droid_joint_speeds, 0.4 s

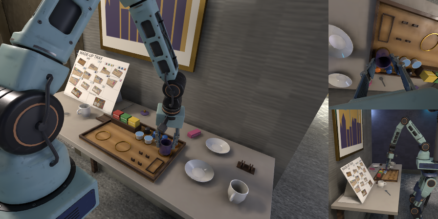R joints -9 34 -28 125 61 27 -98, 458 -70 61, 20 11 -97, -48 88 0, 49. Torso joints 411. Base. Camera -70 -339 521, 77 43 -46, 53 -84 10

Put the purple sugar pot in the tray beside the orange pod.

[-0.12, 0.03, -0.03, 0.06, 0.21, -0.17, 0.47, 0.69, 0.000, 0.000, 0.000, 0.000]
